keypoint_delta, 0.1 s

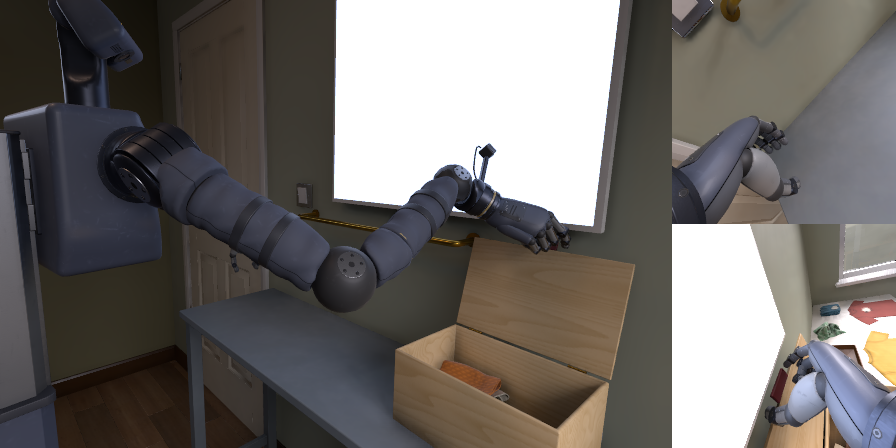R 412 143 746, 61 62 49, 62 0 -78, 44, tips 15 6 124, 15 86 125, 6 44 74, -10 40 66, -22 39 59. L -306 356 1292, 6 100 3, -89 6 -46, 52, tips 14 -14 124, 21 -80 126, 4 -80 126, -12 -81 121, -28 -83 109. Camera 506, 0 15 99, 100 -1 0

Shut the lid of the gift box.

R501502501503500497497500504t500501500i500501500m500499499r500500500l501500500 L500500500496500498504500502t500500500i500500500m500500500r500500500l500500500
